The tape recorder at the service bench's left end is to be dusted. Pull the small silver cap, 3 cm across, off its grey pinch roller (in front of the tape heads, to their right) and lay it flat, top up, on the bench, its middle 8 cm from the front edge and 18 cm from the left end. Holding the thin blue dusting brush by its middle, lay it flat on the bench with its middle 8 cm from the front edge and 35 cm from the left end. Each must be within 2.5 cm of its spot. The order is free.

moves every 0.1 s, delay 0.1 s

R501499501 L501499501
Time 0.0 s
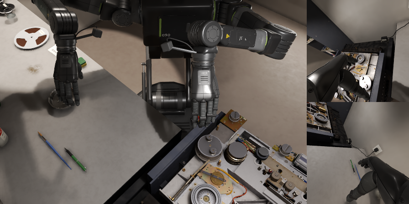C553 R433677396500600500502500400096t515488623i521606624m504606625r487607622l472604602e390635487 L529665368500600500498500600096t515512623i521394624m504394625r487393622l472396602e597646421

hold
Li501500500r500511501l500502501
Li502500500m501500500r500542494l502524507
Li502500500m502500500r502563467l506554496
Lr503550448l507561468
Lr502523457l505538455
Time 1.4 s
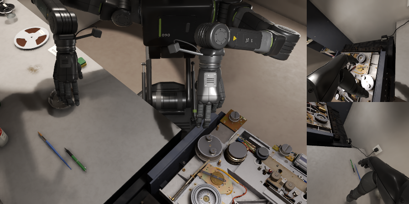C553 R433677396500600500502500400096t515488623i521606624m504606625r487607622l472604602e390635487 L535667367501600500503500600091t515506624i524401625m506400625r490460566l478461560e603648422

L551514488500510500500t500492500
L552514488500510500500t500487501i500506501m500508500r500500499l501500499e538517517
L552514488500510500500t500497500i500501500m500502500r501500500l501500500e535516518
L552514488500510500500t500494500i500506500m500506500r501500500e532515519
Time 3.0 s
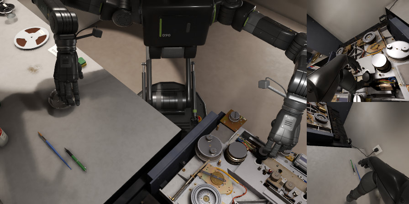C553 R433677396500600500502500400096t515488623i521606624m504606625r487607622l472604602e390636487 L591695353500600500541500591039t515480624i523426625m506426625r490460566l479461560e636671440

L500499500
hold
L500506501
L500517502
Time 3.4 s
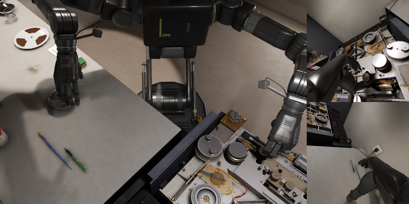C553 R433677396500600500502500400096t515488623i521606624m504606625r487607622l472604602e390636487 L591695353500600500541500591041t515481624i523425625m506425625r490460566l479461560e636671440

L501524502e504508505
L501524502m500501500
L500518501t500498500
L500513501t501491499i500504500m500505499r500500498l500500498
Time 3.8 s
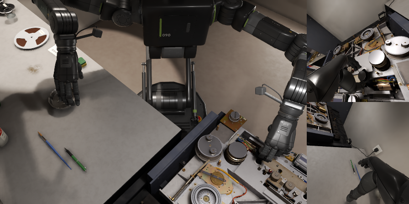C553 R433677396500600500502500400096t515488623i521606624m504606625r487607622l472604602e390636487 L591704353500600500541500591041t515481624i523425625m506425625r490460566l479461560e637674442

L501506501t500498500i500501500m500502499r500500499l501500500
Lt500491499i500505500m500505499r500500498l500500499
Lt499503501i500499501m500499501r500500501l500500501
L500499501t500503501i501500500m500499501
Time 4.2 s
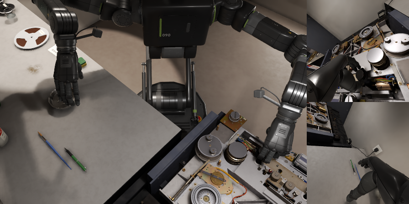C553 R433677396500600500502500400096t515488623i521606624m504606625r487607622l472604602e390636487 L591707353500600500541500591031t515475624i523429625m506430624r490460565l479461559e637675442

Lt500503501i500504500m500504501
Lt500501500i500506500m500505500
Lm500506500
Li500501500
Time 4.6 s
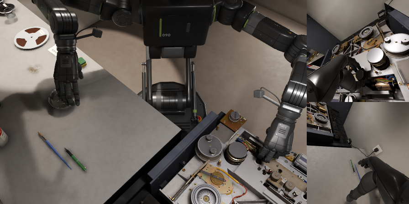C553 R433677396500600500502500400096t515488623i521606624m504606625r487607622l472604602e390636487 L591707353500600500541500591032t515478624i524432626m506432626r490460566l478461560e637675442

Lt500493499i500503499m500503499l500500499
Lt501486497i499506498m500506497r500500497l501500498
Lt502479495i499510497m500509496l501500497
Lt502480495i499510497m500510496r500500497
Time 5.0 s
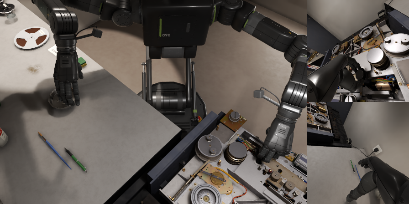C553 R433677396500600500502500400096t515488623i521606624m504606625r487607622l472604602e390636487 L591707353500600500541500591026t515475624i524433625m506434625r490460564l479461558e637675442

Li499511497m500511496r500500497l501499497
Lt501487497i499508498m500508497r500500497
Lr500500497l500500498
Lr500500497l500500498
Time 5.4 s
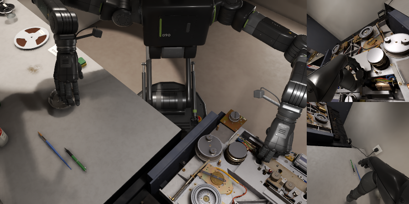C553 R433677396500600500502500400096t515488623i521606624m504606625r487607622l472604602e390636487 L591707353500600500541500591026t515474624i525433625m507434625r490460561l479460555e637675442

Li498508498l500500498
L500498501r500499497l500499498
L500496501
L500493501
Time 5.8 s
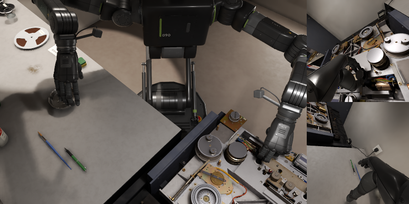C553 R433677396500600500502500400096t515488623i521606624m504606625r487607622l472604602e390636487 L591707353500600500541500591026t515474624i524433625m507434625r491459558l479460552e637675442

L500487501t501486496r499499499l500499499
L501481502t501483496i499509498m499509497
L501476501r499499499l500499499
L500474501r500498499
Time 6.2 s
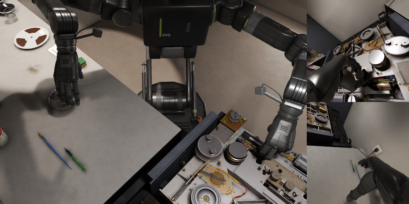C553 R433677396500600500502500400096t515488623i521606624m504606625r487607622l472604602e390636487 L591702353500600499541500591026t515474624i524434625m506434625r490458556l478459551e637674442

L500482501t501486496i499507498m500507497
L500492501
Lm500507498
hold
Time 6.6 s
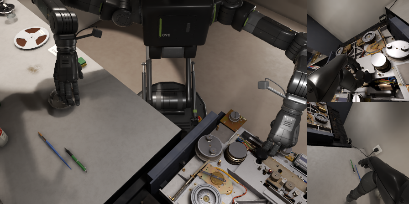C553 R433677396500600500502500400096t515488623i521606624m504606625r487607622l472604602e390636487 L591696353500600500540500591026t515475624i524434625m506434625r490457556l478458551e636671441

L500499501
hold
hold
L500498502
hold
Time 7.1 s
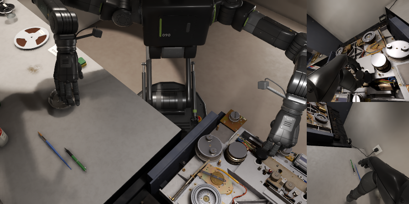C553 R433677396500600500502500400096t515488623i521606624m504606625r487607622l472604602e390636487 L591696353500600500541500591026t515475624i524434625m506434625r490457556l478458551e636671441

hold
hold
L487498507500501500500
L471498514500503500500
L456497521500504500500e495497495
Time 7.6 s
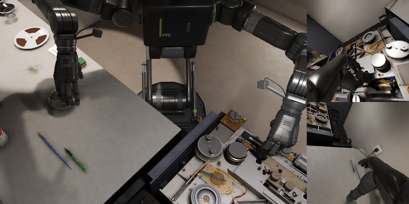C553 R433677396500600500502500400096t515488623i521606624m504606625r487607622l472604602e390636487 L590696354500600500541500591026t515475624i524434625m506434625r490457556l478458551e636671441

L451497524500505500500e493496493
L448496525500506500500t501485496e490496490
L448497526501506500500t501483496i498508498m500508497
L448496525501506500500t502481494i498510497m500509496
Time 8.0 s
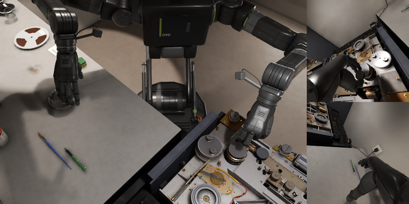C553 R433677396500600500502500400096t515488623i521606624m504606625r487607622l472604602e390635487 L571695362500600499547500588026t515475624i524434625m506434625r490457556l478458551e634670438

L447496526500506501500t502480494m500510496
L447496526500507501500
L447497526500507501500t501486497i499507498m500506498
L447496525500507500500e474494482
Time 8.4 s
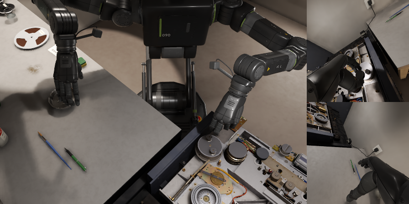C553 R433677396500600500502500400096t515488623i521606624m504606625r487607622l472604602e390635487 L550695372500600500554500584025t515474624i524434625m506434625r490457556l478458551e627670432

L448497525500507500500e471493482
L448498526500507500500e468494482
L448502526500506501500e466498483
L448506525500506501500
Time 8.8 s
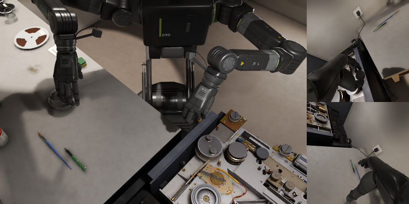C553 R433677396500600500502500400096t515488623i521606624m504606625r487607622l472604602e390635487 L528694381500600500562500578026t515475624i524434625m506434625r490457556l478458551e616668425

L449511525500506500500
L451518524500505500500
L453522523500504500500
L454525523
